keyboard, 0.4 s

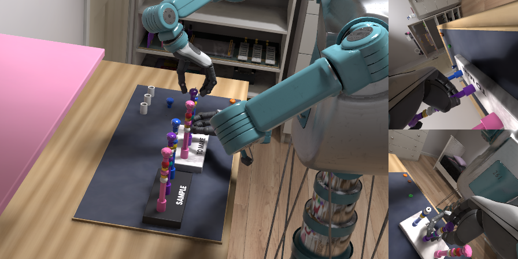R 75 740 1535, 0 100 0, 99 0 10, 32, tips 15 23 125, 22 71 126, 4 70 126. L 80 858 1533, -92 37 11, -12 1 -99, 5, tips 12 -37 123, 18 -57 125, 4 -57 126. Base. Camera 939, 5 49 87, 99 -10 0

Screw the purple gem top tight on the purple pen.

R> x12 thumb 0 6 0 index 0 -6 0 middle 0 -6 0 L> x5
